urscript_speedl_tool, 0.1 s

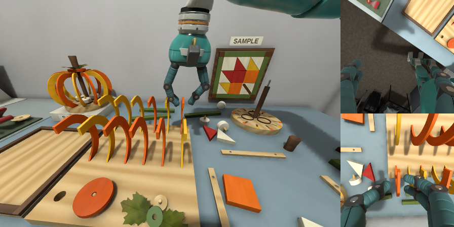R 37 114 290, -4 99 9, -100 -5 1, 23, tips 0 -21 145, 12 20 147, -12 20 147. L -417 -82 -76, 0 100 0, 90 0 43, 126, tips 0 75 145, 12 -74 147, -12 -74 147. Base. Head -25 29. Camera 234, 0 48 88, 100 0 0

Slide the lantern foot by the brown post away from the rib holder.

speedl(in_tool([-0.003, 0.001, -0.030, 0.00, 0.00, 0.00]), a=5) # right
rq_move(207) # right
set_thumb([0.000, 0.000, 0.000]) # right
set_index([0.000, 0.000, 0.000]) # right
set_middle([0.000, 0.000, 0.000]) # right
speedl(in_tool([0.000, 0.000, 0.000, 0.00, 0.00, 0.00]), a=5) # left
rq_move(0) # left
set_thumb([0.000, 0.000, 0.000]) # left
set_index([0.000, 0.000, 0.000]) # left
set_middle([0.000, 0.000, 0.000]) # left
set_base([0.000, 0.000, 0.00])
set_head([0.00, 0.00])
